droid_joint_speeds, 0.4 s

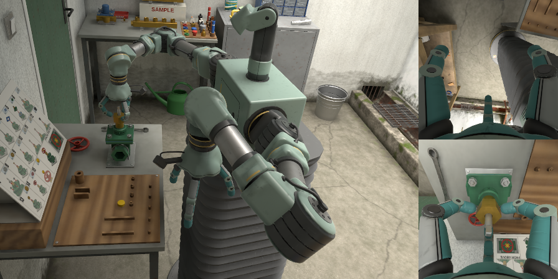R joints 82 73 -82 121 -130 111 142, 394 -374 183, 3 -1 -100, 64 77 1, 48, tips 0 -32 133, 27 17 133, -28 17 133. L joints 119 68 -81 137 -105 133 -35, 278 298 366, 0 0 -100, 50 -87 0, 142, tips 0 82 147, 71 -41 147, -71 -41 147. Torso joints 413. Base. Camera 487 890 967, -29 -77 -57, -95 29 9

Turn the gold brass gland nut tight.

[0.06, -0.01, -0.07, -0.02, 0.02, -0.01, -0.71, 0.65, 0.000, 0.000, 0.000, 0.000, 0.000, 0.000, 0.000, 0.000, 0.000, 0.00, 0.00, 0.00, 0.00, 0.00, 0.00, 0.00, 0.00, 0.000, 0.000, 0.000, 0.000, 0.000, 0.000, 0.000, 0.000, 0.000, 0.000, 0.000, 0.000, 0.000]
